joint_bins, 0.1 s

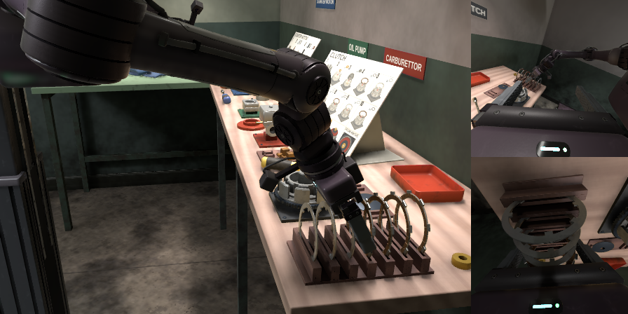R joints 68 68 -88 102 -48 -25 114, 552 -328 30, 46 -1 -89, 1 100 0, 99. L joints 28 100 -64 144 12 30 -104, 344 85 271, 27 -96 -7, -93 -28 25, 110. Torso joints 785. Base. Camera 284 -906 388, 12 93 -36, 99 -13 -1

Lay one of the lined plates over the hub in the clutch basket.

129 129 129 130 125 128 129 208 128 128 128 128 128 128 128 255 128 128 128 128
